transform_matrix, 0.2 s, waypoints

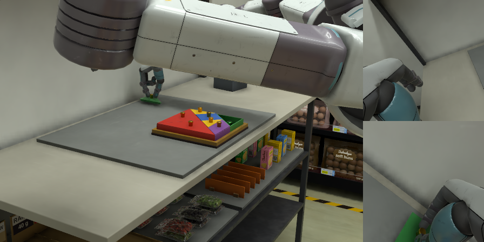R 719 -864 51, 0 0 -100, 97 -26 0, 2, tips 21 42 153, 24 73 155, 9 55 88. L 597 -63 325, -1 0 -100, -100 0 1, 119, tips 22 14 152, 30 -130 154, 6 -130 154. Camera 280 1070 549, 15 -94 -30, -99 -17 2
right matrix: 0.259 0.966 -0.003 0.719 0.966 -0.259 -0.001 -0.864 -0.002 -0.003 -1.000 0.051; gripper: 0.002; thumb: 0.021 0.042 0.153; index: 0.024 0.073 0.155; middle: 0.009 0.055 0.088
left matrix: 0.000 -1.000 -0.005 0.597 -1.000 0.000 0.000 -0.063 0.000 0.005 -1.000 0.325; gripper: 0.119; thumb: 0.022 0.014 0.152; index: 0.030 -0.130 0.154; middle: 0.006 -0.130 0.154

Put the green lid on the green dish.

right matrix: 0.168 0.986 0.001 0.716 0.986 -0.168 -0.004 -0.859 -0.004 0.002 -1.000 0.081; gripper: 0.000; thumb: 0.022 0.047 0.152; index: 0.025 0.067 0.153; middle: 0.009 0.055 0.084
left matrix: 0.000 -1.000 -0.005 0.597 -1.000 0.000 -0.001 -0.063 0.001 0.005 -1.000 0.325
